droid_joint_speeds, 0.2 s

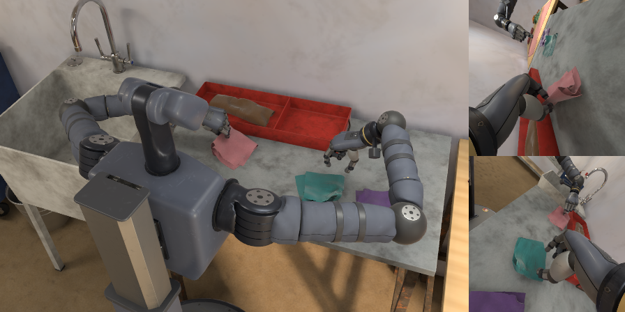R joints 73 64 -68 91 123 -82 -71, 486 -279 117, -1 10 -99, -10 99 10, 26, tips 15 18 125, 15 75 126, 7 43 74, -10 40 66, -21 39 59. L joints 67 59 -77 111 98 -38 -58, 519 133 64, 42 -18 -89, 3 98 -18, 0, tips 15 -39 123, 17 -55 123, 7 -45 63, -10 -43 56, -22 -42 51. Torso joints 606. Base. Camera -539 -555 1141, 62 38 -68, 48 -88 -6

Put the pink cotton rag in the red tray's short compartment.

[0.00, 0.00, 0.00, 0.00, 0.00, 0.00, 0.00, 0.73, 0.000, 0.000, 0.000, 0.000, 0.000, 0.000, 0.000, 0.000, 0.000, 0.000, 0.000, 0.000, 0.000, 0.000, 0.000, 0.18, -0.03, -0.01, 0.11, -0.23, -0.13, 0.37, 1.00, 0.000, 0.000, 0.000, 0.000, 0.000, 0.000, 0.000, 0.000, 0.000, 0.000, 0.000, 0.000, 0.000, 0.000, 0.000, 0.000, 0.000, 0.000, 0.00]
